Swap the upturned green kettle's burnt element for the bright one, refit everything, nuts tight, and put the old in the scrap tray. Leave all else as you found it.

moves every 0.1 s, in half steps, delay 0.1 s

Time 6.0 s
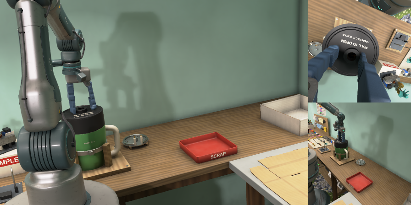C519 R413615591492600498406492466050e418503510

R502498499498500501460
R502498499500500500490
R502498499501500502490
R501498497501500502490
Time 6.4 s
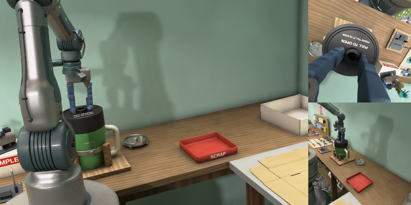C519 R413615591492600497406491466041e418503511

R501498497500500500490
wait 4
R501488497
R501476497
R501458497
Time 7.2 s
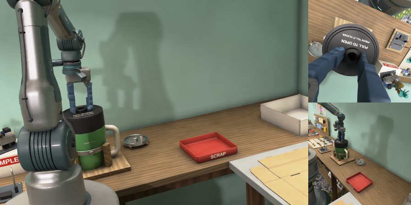C519 R413614591492600497406491466041e418503510

R501452497
R500444500
R503440501
R515440509500498500500
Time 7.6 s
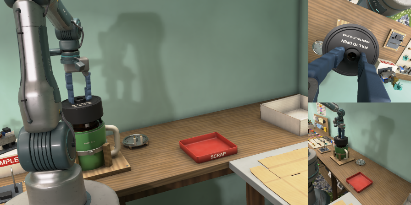C519 R413604591492600497406491466041e418503506

R534446521500494500500
R569460542500490500500
R599478560500484500500
R616500571500480500500
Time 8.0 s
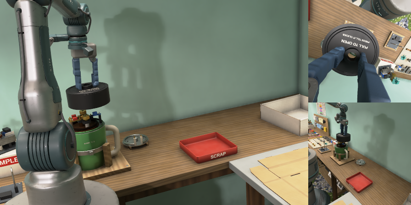C519 R424595597491600497408491461041e419503507

R619514572500476500500
R617526570501474497500
R616536571502472496500
R613546571501470497500
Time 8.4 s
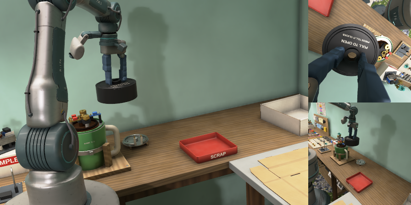C519 R448598613492600495417490445041e428509525

R612554569502468499500
R608562567502468499500
R604570564503468498500
R598580561502470496500
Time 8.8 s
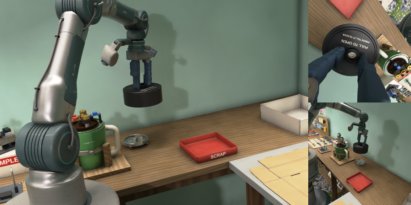C519 R471610627492599493431490428041e440521544

R591588558502472496500
R580600551502474499500
R570610543502474499500
R552614534502480499500
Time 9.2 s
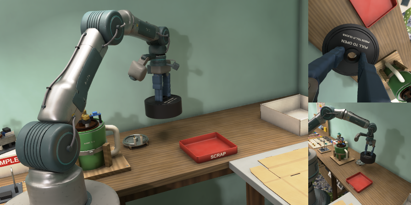C519 R490630639494599492447490416041e452539560

R534608524502484496500
R517586513502490496500
R505562504502494499500
R497538499502496499500
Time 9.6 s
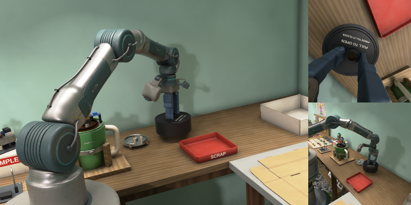C519 R498651644496600492456491411041e459555568

R496522498
R496508498
R497500499
hold
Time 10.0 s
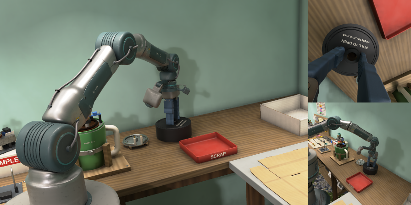C519 R497656644496600492457491410041e460558569

hold
hold
hold
R496496498
hold
hold
R496496498
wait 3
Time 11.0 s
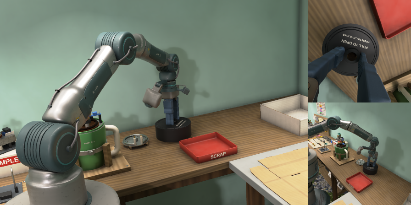C519 R497656644496600492457491410041e459558569

R497500499
R497504499
R499508498
R499506498
R498506497
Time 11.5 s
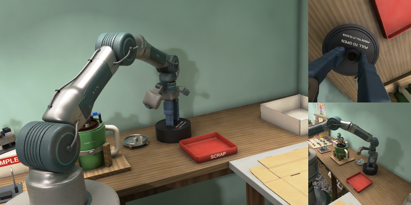C519 R497657644496600492457492410041e459558569

R498496497
hold
hold
R496496498
hold
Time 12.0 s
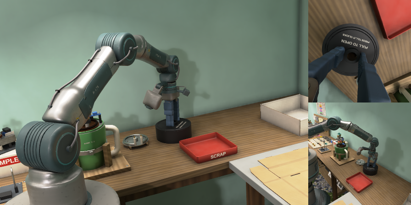C519 R497657644496600492457492410041e460558569

hold
R498496497500500500514
hold
hold
R496498498
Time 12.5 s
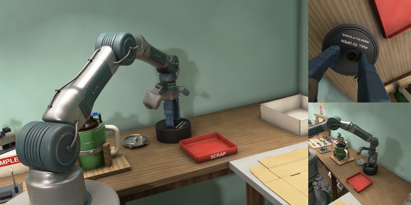C519 R497657644496600492457492410055e460558569

R496494498
R498478497
R494460494500500500465
R485442488500496500500
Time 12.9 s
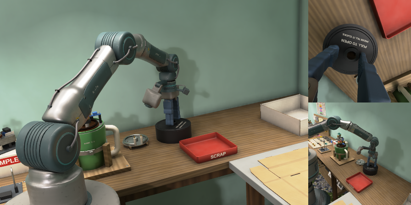C519 R497655644496600492457491410055e459557569

R472430478497490499500
R448418462496482498500
R428414449494476499500
R411414438492470498500
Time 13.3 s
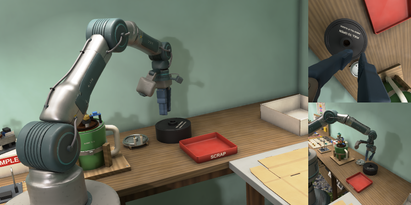C519 R489640638498600491466490407020e454546564

R405424432490466499500
R401430430490464499500
R399436426488462500500
R398440425487460501500
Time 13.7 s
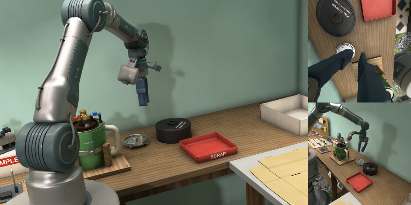C519 R470625624502599485489485402020e441527552

R395444424488462503500
R394450425488464503500
R394456422488466503500
R395466424489470502500
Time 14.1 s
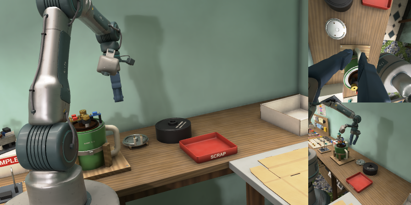C519 R448614609507597478516478404020e429515539

R405480432492478503500
R426500447492486503500
R454516465495492503500
R479522485497496502500
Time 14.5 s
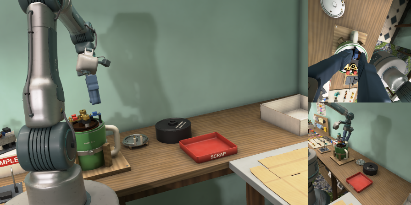C519 R431612596510596475530473409020e420509527

R494518494
hold
hold
hold
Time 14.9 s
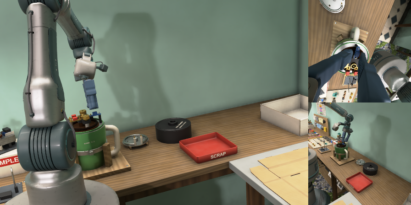C519 R429615595510596474532472409020e419509528

hold
hold
R502498499
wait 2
R501498497
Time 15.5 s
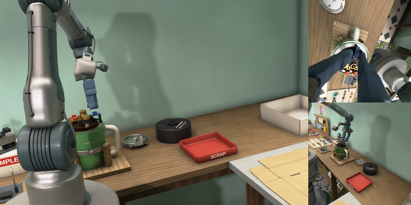C519 R430615595509596474531472409020e420509528

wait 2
R502506496
R503514493500498500500
R504520491
R502522492
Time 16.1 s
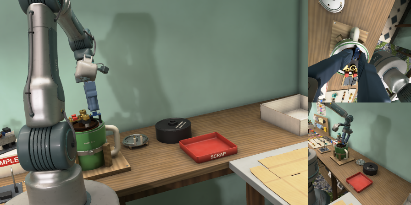C519 R430617595510596474532472409020e420509528

R500518493
R501514497
hold
R499502498
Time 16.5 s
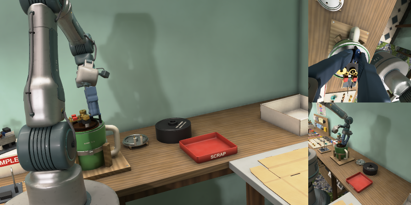C519 R430621594510596474532472409020e420510530

R499498498501500502488
hold
R501498497
hold
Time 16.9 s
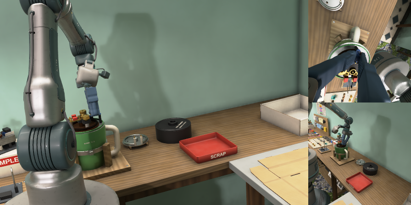C519 R430622594509596474532473409011e420510530

hold
R501498497500500500497
R501498497500500500497
R501498497500500500497
R499498498500500500497
R499498498500500500497
R500498500500500500497
R501496497500498500497
R501488497500500500504
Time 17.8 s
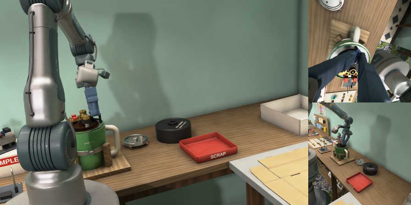C519 R430622594509596474532473409011e420510530

R501478497
R501470497
R505464497
R518456495500502500500
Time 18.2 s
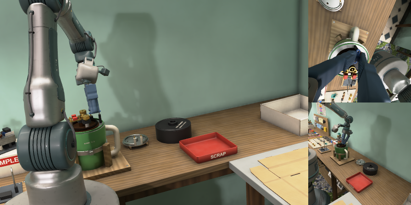C519 R430618594509596474532473409011e420509528

R542458495500506500500
R575474491500512500500
R601500488499516498500
R612530486499522498500
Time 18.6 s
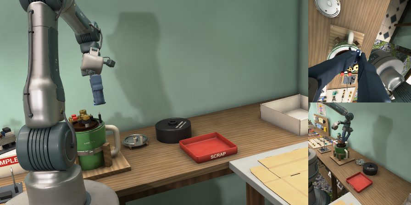C519 R439611593507596474529473408011e423508525

R605558486501524497500
R593582486501526497500
R578596489501528497500
R561608492502528499500
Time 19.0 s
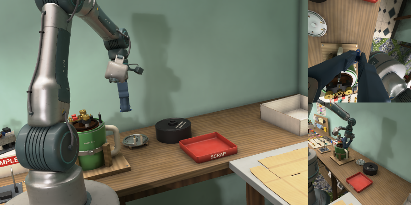C519 R461622591503596472512472405011e432512531

R548616493502528499500
R533620493501526497500
R523620495501522497500
R511608495502518499500
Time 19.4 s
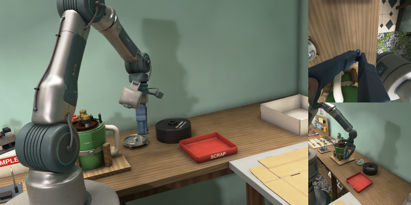C519 R472646590498596472493472404011e443521543

R505588497502512499500
R501562497502508499500
R497542499
R497528499
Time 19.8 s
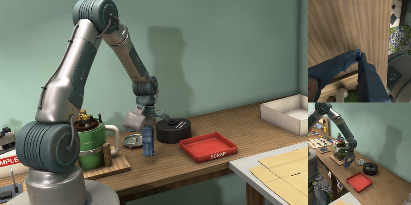C519 R474665589495596473483472405011e450530552

R497522499
R499516498
R499510498
R499504498
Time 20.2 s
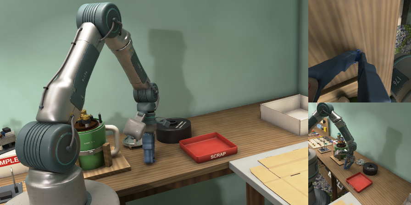C519 R474671589495596473482473405011e451534554

R499502498
hold
R497500499
hold
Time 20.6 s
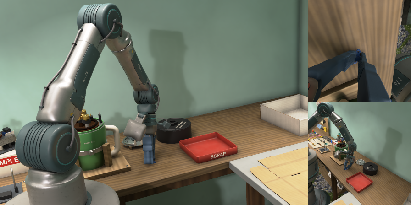C519 R474672590495596473483473405011e452534555

hold
R498500497500500500510
R498500497500500500509
hold
hold
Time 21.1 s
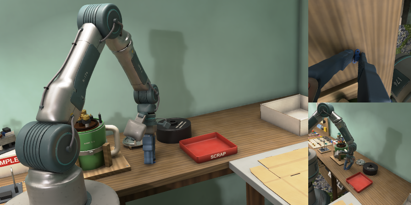C519 R474672589495596473483473405018e452534555

R498496501
R499482503
R499466506
R498454501500498500500
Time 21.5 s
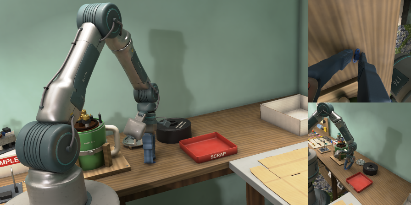C519 R474670590495596473483473405020e451534554

R496442498500496500500
R492420498500494500500
R486398500500490500500
R477382501500484500500
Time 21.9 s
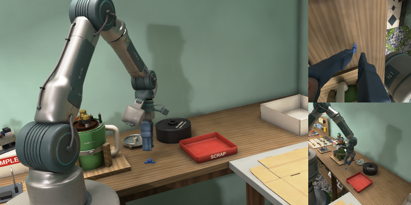C519 R474656590496596473486473405020e448527549

R467376500500480500500
R454376498500480500500
R439382501500478500500
R423392501500476500500
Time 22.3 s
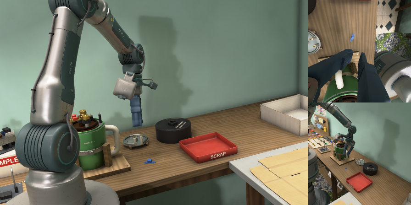C519 R466631590500596474499474404020e438516536

R408406501500476500500
R394424501498476501500
R382442501498476501500
R375460503498478501500
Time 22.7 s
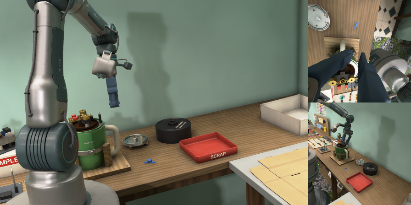C519 R446612591505596474516474405020e427508525

R371478501498480501500
R373498502498482501500
R382512501498486501500
R407526502499492503500
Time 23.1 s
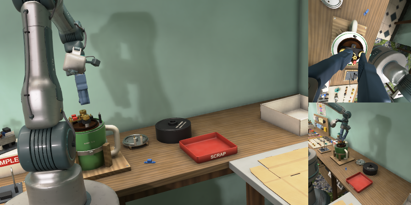C519 R420609591510596474529473408020e418507522

R437530502499496503500
R471528499499498503500
R492520498
hold
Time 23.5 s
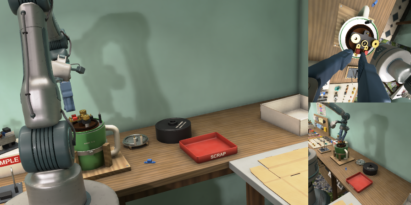C519 R409615592510596474532472410020e413508525

hold
R501498497
hold
R501502497
R501510494
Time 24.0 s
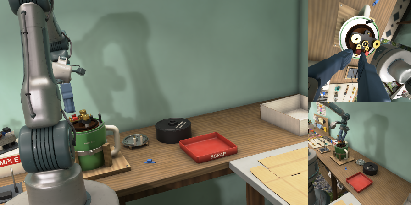C519 R409616592510596474533472410020e413508526

R502516492
R504518491
R505518492
R504516495
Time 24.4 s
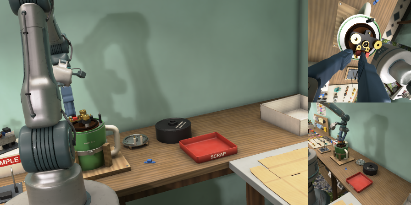C519 R409619591509596474533472410020e413509526

R501510497
hold
hold
R501500497500500500488
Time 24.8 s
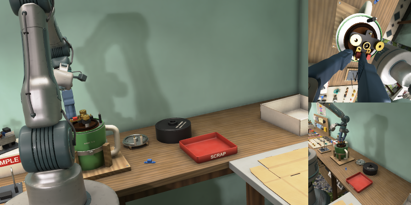C519 R409621590509596474532472410020e413509527

hold
hold
hold
hold
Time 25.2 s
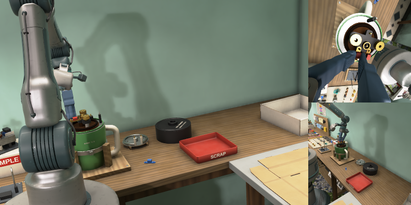C519 R409621590510596474532472410011e413509527

hold
R501490497
R501482497
R501472497
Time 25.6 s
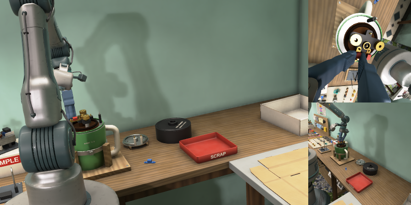C519 R409621590510596474532472410011e413509527

R506466498501502502500
R523458499500508500500
R549456502500514500500
R585466508500526500500
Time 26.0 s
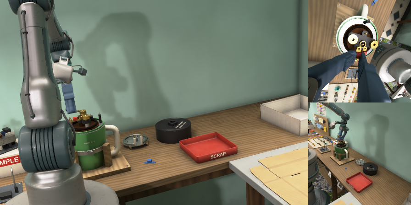C519 R411614590509596474530472409011e414508524

R618482511500540500500
R635500512500550500500
R638516512502558499500
R635532512501564497500
